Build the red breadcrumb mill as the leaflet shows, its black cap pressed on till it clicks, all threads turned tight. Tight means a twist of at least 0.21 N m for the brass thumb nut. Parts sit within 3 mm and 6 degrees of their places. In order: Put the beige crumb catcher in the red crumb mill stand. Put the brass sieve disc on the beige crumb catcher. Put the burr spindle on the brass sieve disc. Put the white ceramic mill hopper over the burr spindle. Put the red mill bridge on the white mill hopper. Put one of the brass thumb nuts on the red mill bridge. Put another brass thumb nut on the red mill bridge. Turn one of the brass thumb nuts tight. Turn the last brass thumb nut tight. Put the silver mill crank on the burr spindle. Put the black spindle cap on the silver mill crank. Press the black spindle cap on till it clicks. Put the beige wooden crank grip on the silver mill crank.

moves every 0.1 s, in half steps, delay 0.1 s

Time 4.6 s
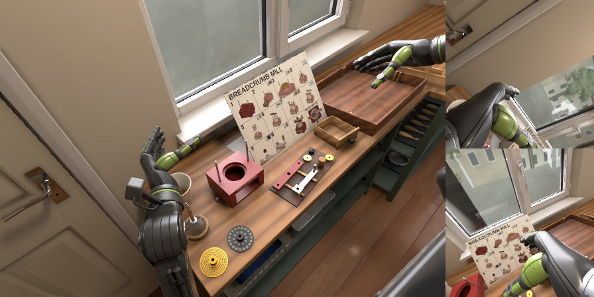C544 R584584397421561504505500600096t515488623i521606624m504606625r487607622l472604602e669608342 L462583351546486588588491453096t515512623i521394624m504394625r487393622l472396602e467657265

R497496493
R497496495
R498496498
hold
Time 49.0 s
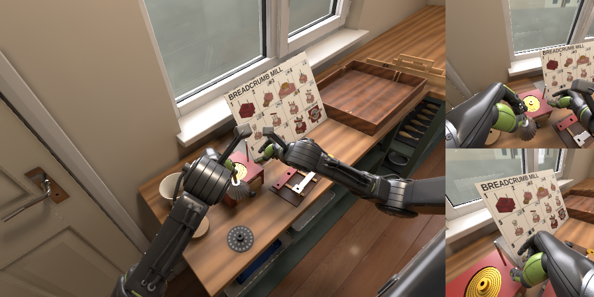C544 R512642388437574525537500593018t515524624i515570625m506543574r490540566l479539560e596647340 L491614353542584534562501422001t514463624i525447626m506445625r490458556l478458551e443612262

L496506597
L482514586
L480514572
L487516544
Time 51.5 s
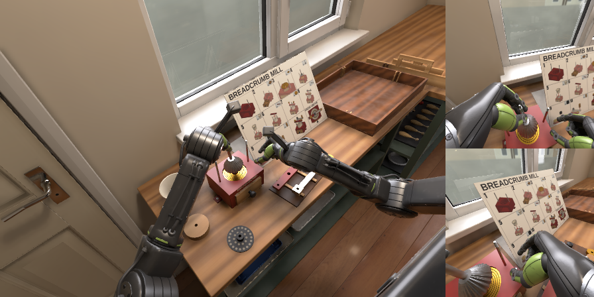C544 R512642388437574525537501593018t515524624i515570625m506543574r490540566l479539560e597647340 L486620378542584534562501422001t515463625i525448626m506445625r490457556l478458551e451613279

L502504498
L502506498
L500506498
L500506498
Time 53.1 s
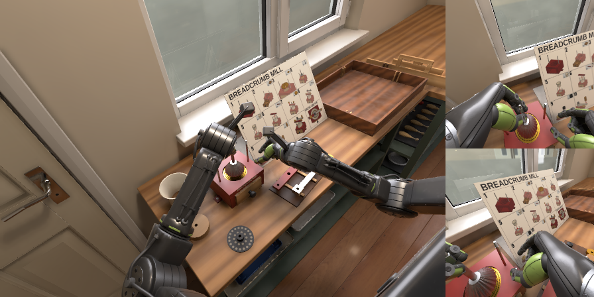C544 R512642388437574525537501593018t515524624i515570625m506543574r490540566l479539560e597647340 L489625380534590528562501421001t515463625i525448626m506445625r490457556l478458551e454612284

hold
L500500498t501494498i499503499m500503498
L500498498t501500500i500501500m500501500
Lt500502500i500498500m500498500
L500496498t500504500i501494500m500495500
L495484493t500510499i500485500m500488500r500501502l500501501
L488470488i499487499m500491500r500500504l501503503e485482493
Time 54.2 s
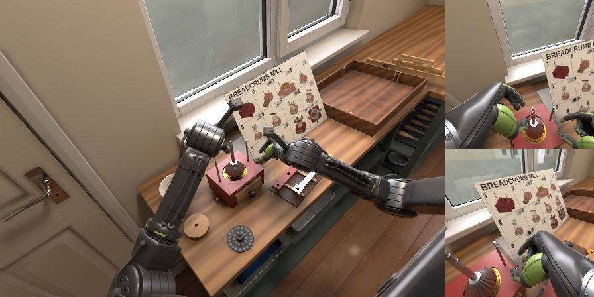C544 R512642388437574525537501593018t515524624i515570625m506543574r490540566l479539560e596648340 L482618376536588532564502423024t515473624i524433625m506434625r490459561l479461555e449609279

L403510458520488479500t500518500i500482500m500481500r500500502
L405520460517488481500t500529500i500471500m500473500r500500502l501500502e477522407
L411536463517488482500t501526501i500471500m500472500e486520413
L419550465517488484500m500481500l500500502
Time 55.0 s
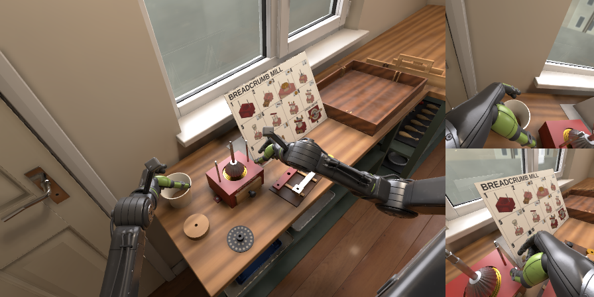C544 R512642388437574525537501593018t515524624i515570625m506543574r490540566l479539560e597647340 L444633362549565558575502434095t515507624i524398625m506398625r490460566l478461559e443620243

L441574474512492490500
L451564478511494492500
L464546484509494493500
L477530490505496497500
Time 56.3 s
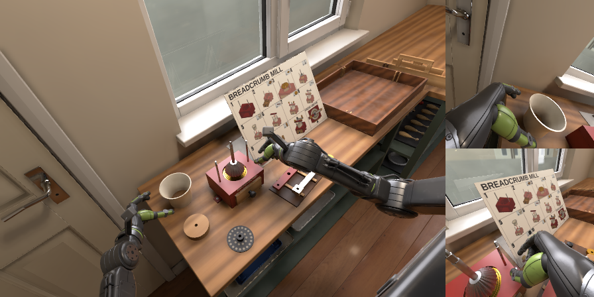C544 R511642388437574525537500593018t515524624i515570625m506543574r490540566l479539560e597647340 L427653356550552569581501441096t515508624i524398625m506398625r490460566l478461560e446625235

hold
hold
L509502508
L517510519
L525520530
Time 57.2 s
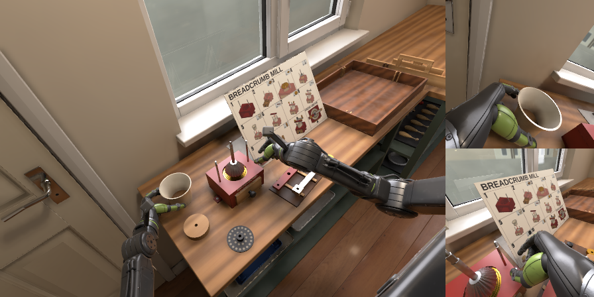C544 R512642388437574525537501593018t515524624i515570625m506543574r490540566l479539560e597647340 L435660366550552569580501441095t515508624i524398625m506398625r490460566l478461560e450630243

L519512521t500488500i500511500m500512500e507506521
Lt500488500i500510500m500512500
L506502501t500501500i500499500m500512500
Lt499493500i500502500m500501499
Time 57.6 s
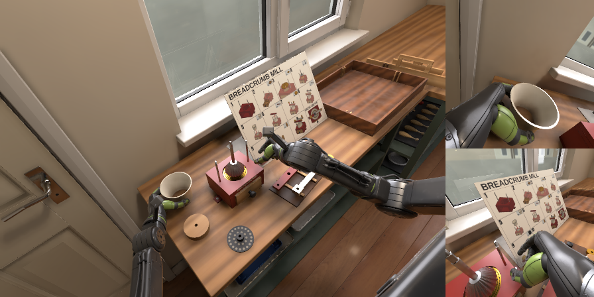C544 R511642388437574525537500593018t515524624i515570625m506543574r490540566l479539560e596648340 L438663369550553569580502440073t516498624i524409625m506410626r490460566l478461560e452632248

Lt499485500i499505500m500502499r500500497l500500498
Lt500476499i499508500m500504499l501500497
Li499509501m500507500r500500497
Li499511500m500510499r500500497l501499497
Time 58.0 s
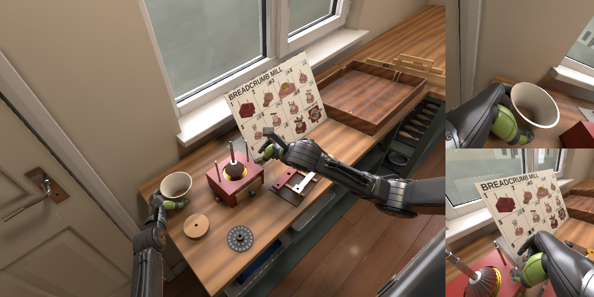C544 R512642388437574525537501593018t515524624i515570625m506543574r490540566l479539560e596647340 L438663369550553569580502440072t516496624i524408625m506410625r490460564l479461557e452632248

Lr500500497
Lt499481499r500500497l500500498
Lr500500497l500500498
hold
Lr500499497l500499498
L502494498
L502480500
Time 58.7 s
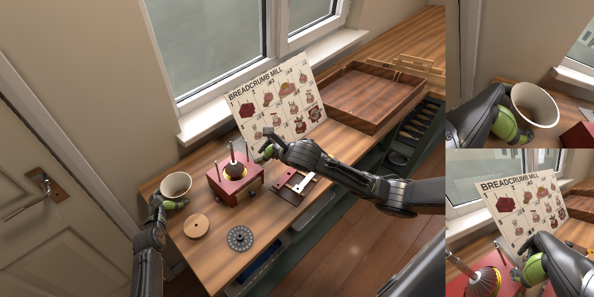C544 R512642388437574525537501593018t515524624i515570625m506543574r490540566l479539560e596647340 L438663369550553569580502441071t516496624i524408625m507410625r490460558l479460553e452632248

L504460501i500511501r500499499l500499499
L518430503502504500500
L530410505500510500500
L539398508500514500500t503480500r499499499
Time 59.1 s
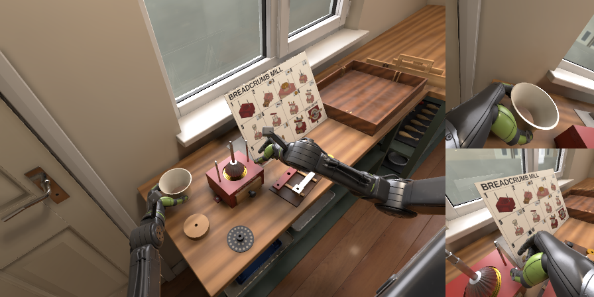C544 R511642388437574525537501593018t515524624i515570625m506543574r490540566l479539560e596648340 L439656370551553568580501440071t514496624i524408625m506410625r490459557l478459552e451631247

L545396511500516500500
L547396512500516500500
L547394510502516500500
L547396510502516500500e481460527
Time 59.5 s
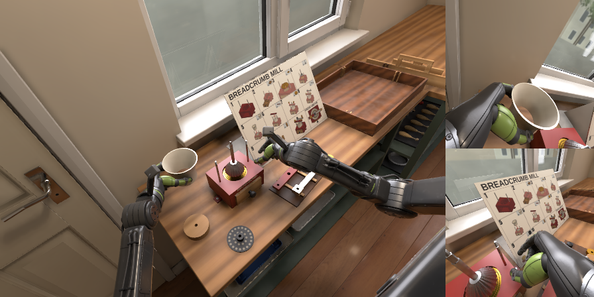C544 R511642388437574525537501593018t515524624i515570625m506543574r490540566l479539560e596648340 L448634372558553562573501431071t514496624i524409625m507410625r490458556l478458551e446625250

L549398510500518500500
L559406512500522500500
L572420516500526500500
L590444521500530500500t503480499i499510500m499509500r500499500
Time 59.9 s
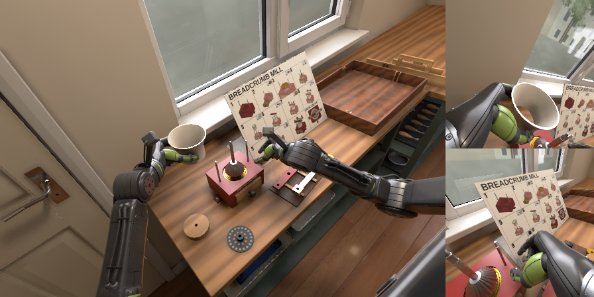C544 R511642388437574525537500593018t515524624i515570625m506543574r490540566l479539560e597647340 L459613374566553554562502422071t514496625i524409625m507410625r490458556l478458551e443616257

L600472522500534500500
L594504521500532500500
L576528518500526500500
L545552509500516500500
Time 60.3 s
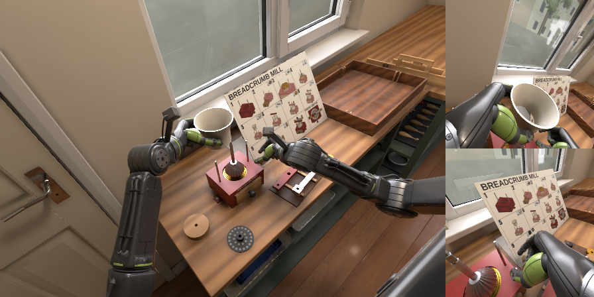C544 R512642388437574525537501593018t515524624i515570625m506543574r490540566l479539560e597647340 L480606378577553536542501409071t515496625i524409625m506411625r490457556l478458551e447614269

L518568501
L503574496
L500572498
L502572498
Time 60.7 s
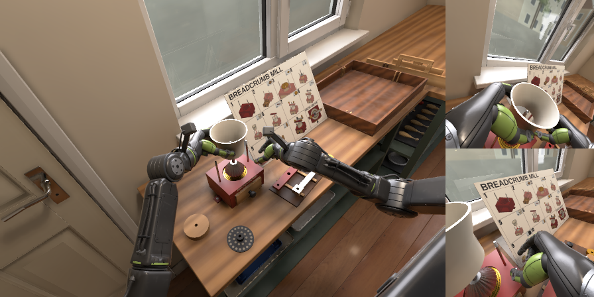C544 R512642388437574525537501593018t515524624i515570625m506543574r490540566l479539560e597647340 L485621379579553531535501406071t515496625i524409625m506411625r490457556l478458551e451621269

L502570498
L502556498
L500538498
L502518498
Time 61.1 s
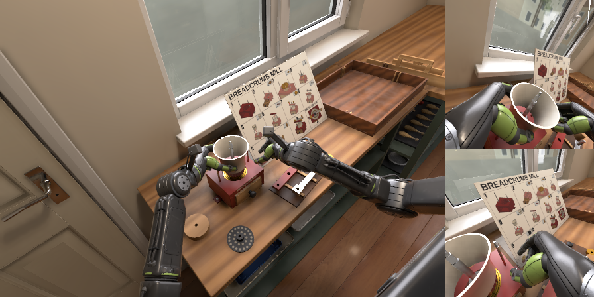C544 R512642388437574525537501593018t515524624i515570625m506543574r490540566l479539560e597647340 L486636379579553531536501407071t515496625i524409625m506411625r490457556l478458551e454628267

hold
hold
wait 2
L500496498
L498498498
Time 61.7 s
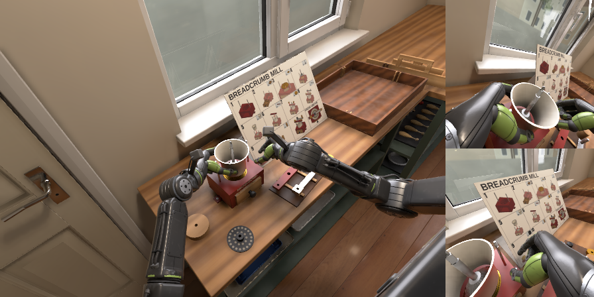C544 R512642388437574525537501593018t515524624i515570625m506543574r490540566l479539560e597647340 L486639379579553531536501407071t515496625i524409625m506411625r490457556l478458551e455629266

hold
hold
L503496496
hold
hold
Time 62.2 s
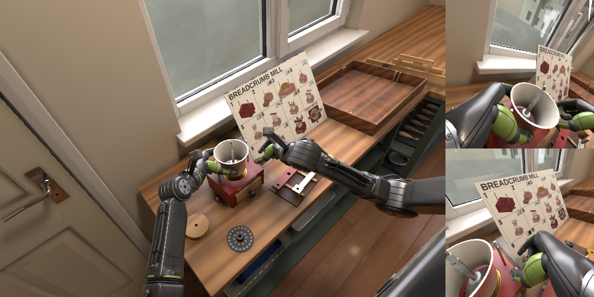C544 R512642388437574525537501593018t515524624i515570625m506543574r490540566l479539560e597647340 L485639379579553531536501407071t515496625i524409625m506411625r490457556l478458551e455629266

L502500500502500498500
L504504501
L504508499
L504506499
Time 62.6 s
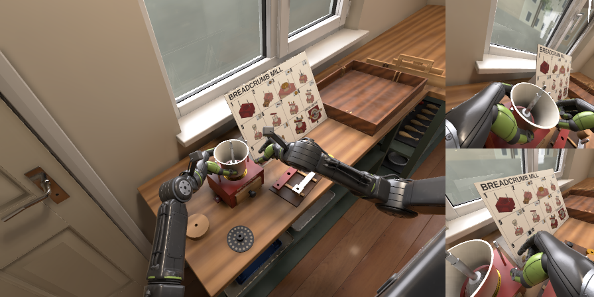C544 R512642388437574525537501593018t515524624i515570625m506543574r490540566l479539560e597647340 L485639379579552531536502407071t515496625i524409625m506411625r490457556l478458551e455629266

L502506498
L502506498t501480499e498496502
L502508498
L500508498
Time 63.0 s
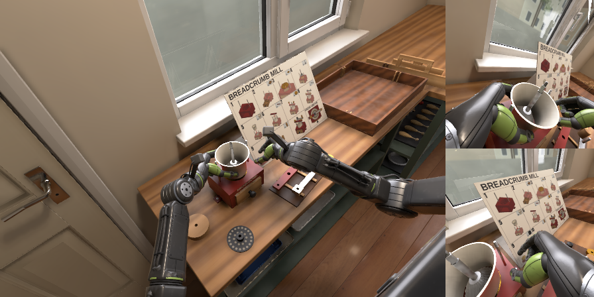C544 R512642388437574525537501593018t515524624i515570625m506543574r490540566l479539560e597647340 L486642379579552531536502407071t515496625i524409625m506411625r490457556l478458551e456630266

L500508498
L502506498
L502506498
L502506498
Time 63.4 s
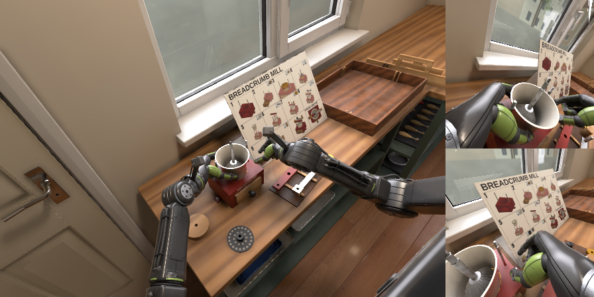C544 R512642388437574525537501593018t515524624i515570625m506543574r490540566l479539560e597647340 L486644379579552531536502407071t515496624i524409625m506410625r490457556l478458551e456630266

hold
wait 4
L500500498
hold
Lt499480499
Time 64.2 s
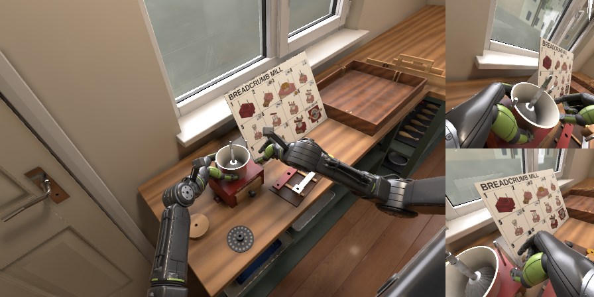C544 R512642388437574525537501593018t515524624i515570625m506543574r490540566l479539560e597647340 L486645379579552531536502407071t516496625i524409625m506411625r490457556l478458551e456631265

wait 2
Rt500499500i500501500m500500501
Rt500492502i501510502m499501510
Rt500479502i501522502m498514535
Rt501473500i505528499m499544547
Rt500473497i504522497m500557537
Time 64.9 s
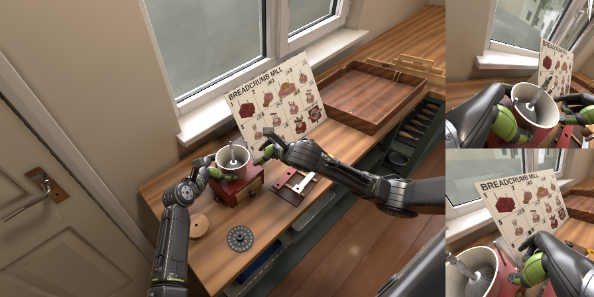C544 R512642388437574525537501593043t515510626i516587628m505548599r490540566l479539560e597647340 L486645379579552531536502407071t516496625i524409625m506411625r490457556l478458551e456631265

Ri507514497m502542516
Rm502523502
Rt500497499m501511499
hold
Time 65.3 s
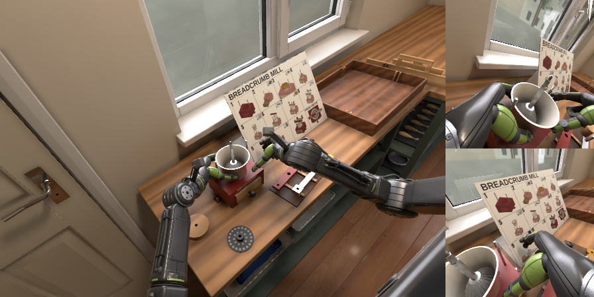C544 R512642388437574525537501593096t515488623i523606624m506602626r490540566l479539560e597647340 L486645379579552531536502407071t516496625i524409625m506411625r490457556l478458551e456631265

Rm500503500
R506500499501496496500t500516501i500488501m500487500 Lt499490500i500505501m500504500
R512500498501488492500m500487500 Lt501500500i500500501m500501500
R522502500504476488500t500514501i500488500m500488500 Lt500502500i500498500m500498500
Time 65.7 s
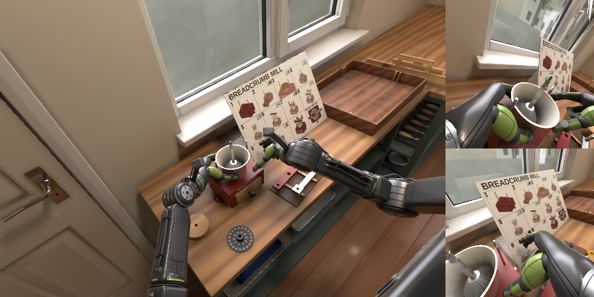C544 R512643388438575523535499594087t515496624i523598626m506599625r490540566l479539560e597647340 L486645379579552531536502407072t516496624i524408625m506410625r490457556l478458551e456631265

R533506499505462481500t500512500i500489500m500488500 Lt500504500i500496500m500496500
R539508498506454477500t500514500i500488500m500488500 L497494495t499507500i500494499m500493500r500501502l500500501
R543508497508450475500t500513500i500488500m500488500e579466535 L485484492i500496500r500502504l500501504
R543510497508448475500t500509500i500489500m500488500e581458537 L468472487t499503500i500499500r500501503l500501503
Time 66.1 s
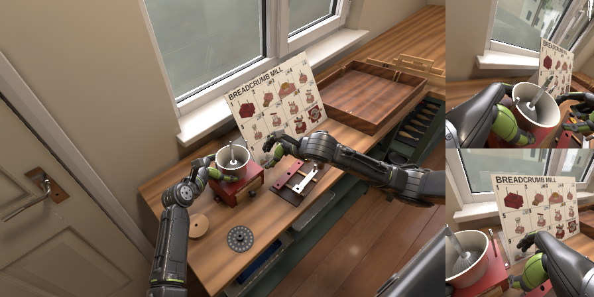C544 R519644388446583510506492600055t515513624i523583626m506583625r490540566l479539560e609644345 L485645379579552531536502407084t516503624i524403625m506405625r490458557l478458552e456631265

R541508497506448475500t500501500i500499500m500498500 L451462480r500501506l501502505
R539508496506448475500t501506499i500497499m500497499r500500498l500500498 L436462469
R539508496508448473500t500499500i500499500m500499500r500501500l501500500 L427464464r500501505l501501504
R539510494508450475500t500504499i500495499m500495499r500500499l500500499 L424474457r500500502
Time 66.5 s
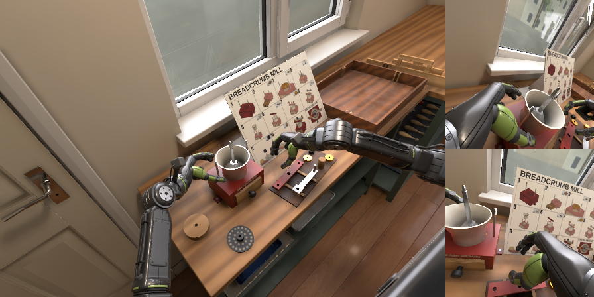C544 R529647387462593497465489593041t515520624i523577625m506577625r490540565l478539559e625635352 L473638374579552531536502407087t515504624i524402625m506403625r490459564l478461558e452627262

R537508494506452477500t499500500i500497500m500497500r500500501l500500501 L426486454r500500502
R533506495505460479500t500504500i500499500m500499500 L438496460
R523502498505472485500t500499501i500502501m500501501 L458498471
R512502498501482492500t500504500i500498500m500498500l501500499 L477500482
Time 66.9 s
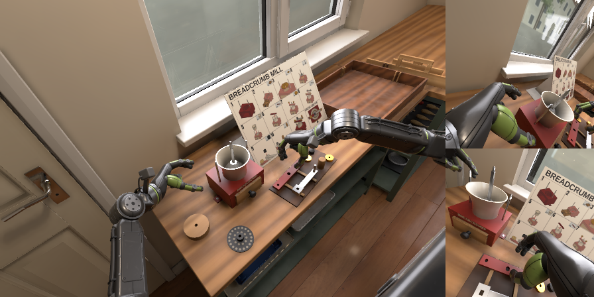C544 R537649386481598492436493576037t515522624i523574625m506573625r490540566l478539560e634625356 L458635365579552531536502407087t515504624i524402625m506403625r490460566l479461559e448625255

Rt500498500i500499500m500499500l501500500
hold
Rm500501500
hold
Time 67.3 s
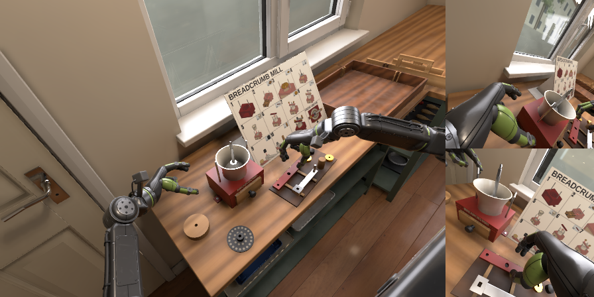C544 R538650386483598491432495573037t515520624i523573625m506573625r490540566l479539560e635624356 L456636364579552531536502407087t515504624i524402625m506403625r490460566l479461559e447624254

hold
hold
R501498496
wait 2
R500498498
hold
R500500498
R498506498
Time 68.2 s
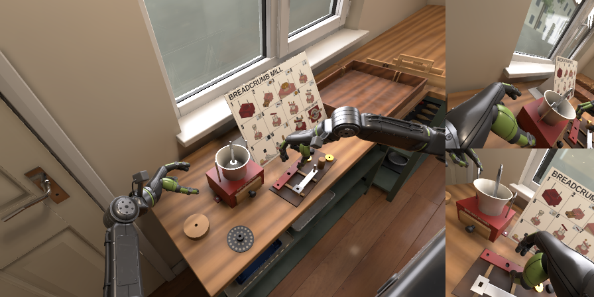C544 R538650385483598491432495573038t515520624i523573625m506573625r490540566l479539560e635624356 L456636364579552531536502407087t515504624i524402625m506403625r490460566l479461559e447624254

R498518498
R497530495
R495538495
R493542495
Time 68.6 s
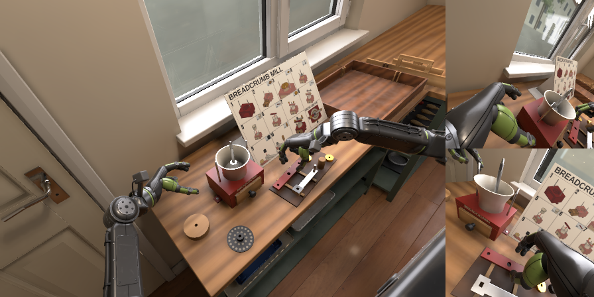C544 R537654385483598491432495573038t515520624i523573625m506573625r490540566l479539560e635625355 L456636364579552531536502407087t515504624i524402625m506403625r490460566l479461559e447624254

R495542495t500506500i500495500m500495500
R497530495502500498500t500512500i500489500m500488500
R498518498t500512500i500488500
R498508498t500503500i500499500m500499500
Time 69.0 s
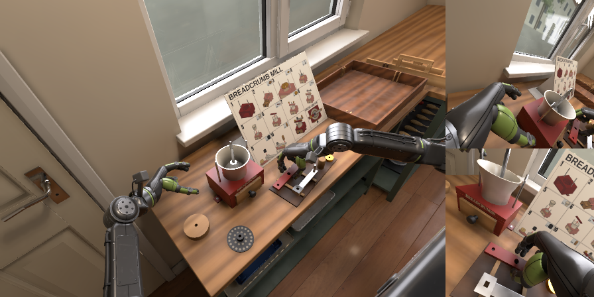C544 R536662384484598492432495573028t515525624i523568625m506568625r490540566l479539560e634629353 L456636364579552531536502407087t515504624i524402625m506403625r490460566l479461559e447624254

Rt501509497i499499499m500499498r500500498l500500498
R502502498t502518493i499495497m499494496r500500497
Rt502520493i499491497m499491496l500500497
Rt502518494i499490497r500500497
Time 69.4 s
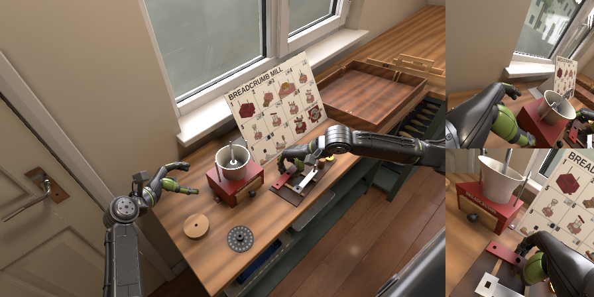C544 R535664384484598492432495573022t515530624i523566625m506566625r490540564l479539558e634630353 L456636364579552531536502407087t515504624i524402625m506403625r490460566l479461559e447624254

Rt502519494i499489497m500489497r500500497l501500498
Rr500500497l501501498
Rm500490497r500500497l501501498
Rl500500498
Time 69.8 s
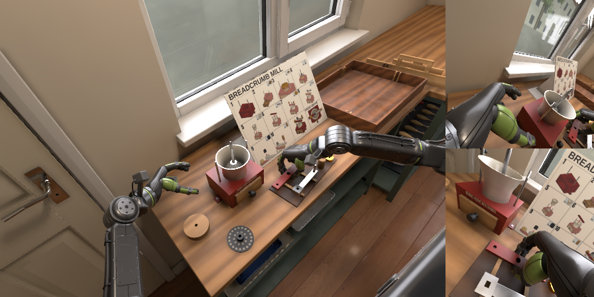C544 R535664384484598492432495573021t515530624i524565625m506565625r490540561l479540555e634630352 L456636364579552531536502407087t515504624i524402625m506403625r490460566l479461559e447624254

R500498498r500501497l500500498
R500496498
R500480498
R498462498r499501499l500501499
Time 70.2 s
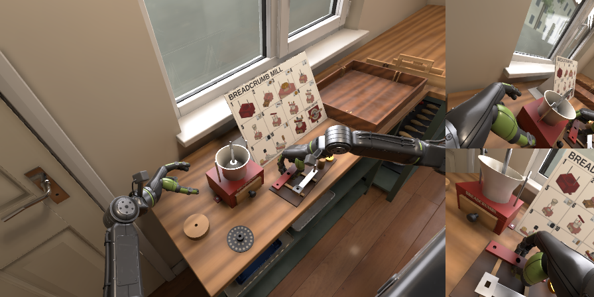C544 R535664384484598492432495573021t515530624i524565625m506565625r490541557l479540553e634630353 L456636364579552531536502407087t515504624i524402625m506403625r490460566l479461559e447624254

R492438489
R481420477500502502500
R470410463500504502500t501520494r500501499l500501499
R459412451500504500500
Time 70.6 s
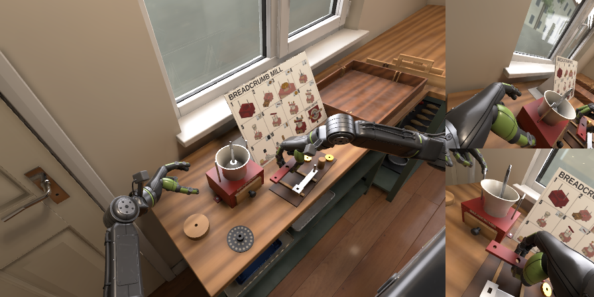C544 R533650381483598492433494574021t515530624i524565625m506565625r490542557l478541552e631627356 L456635364579552531536502407087t515504624i524402625m506403625r490460566l479461559e447624254

R456414446500504498500e424486534
R456412448500504500500
R448412457500504500500
R440416470500504500500
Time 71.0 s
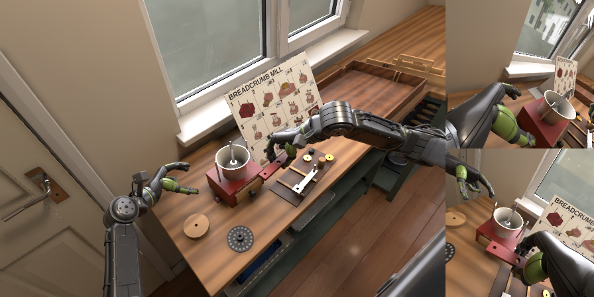C544 R523631370483598493435494576021t515529624i524565625m506565625r490542556l478542551e615625362 L456636364579552531536502407087t515504624i524402625m506403625r490460566l479461559e447624254

R430422493500504500500
R423432514
R419444536500502500500
R421456548
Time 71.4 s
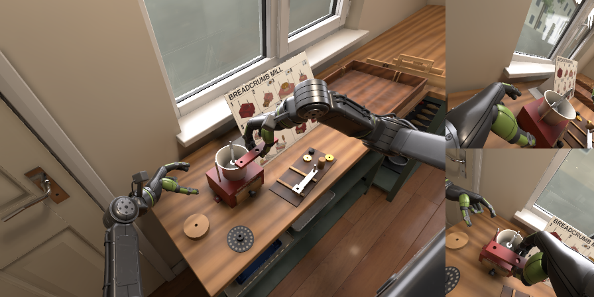C544 R506615370483598493437495577021t514529624i524565625m506565625r490542556l478542551e593616367 L456636364579552531536502407087t515504624i524402625m506403625r490460566l479461559e447624254

R427466551500502502500
R435478548
R463500530
R490520511
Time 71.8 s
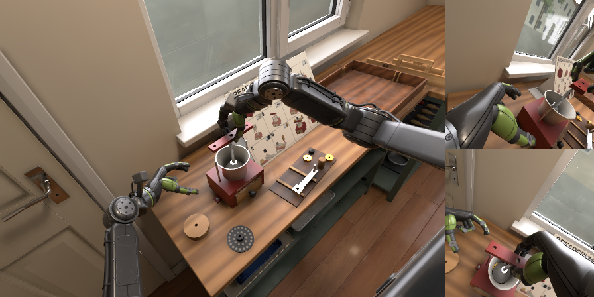C544 R490610380483598492438496578021t514530624i524565625m506565625r490542556l478542551e578607367 L456636364579552531536502407087t515504624i524402625m506403625r490460566l479461559e447624254

R504518503
hold
hold
hold
